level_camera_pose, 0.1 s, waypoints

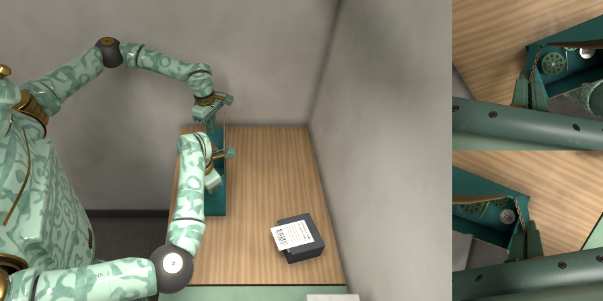R -38 797 555, 18 98 11, 56 -1 -83, 2. L -38 797 803, 19 98 -11, -56 1 -83, 2. Base. Camera 986, 1 75 66, 100 -1 0
R491699389518598511556499417002 L490699451519598489444501417002 B500500500

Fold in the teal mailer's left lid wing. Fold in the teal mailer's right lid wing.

R489699394521598502514499401000 L488700445521598497486500401000
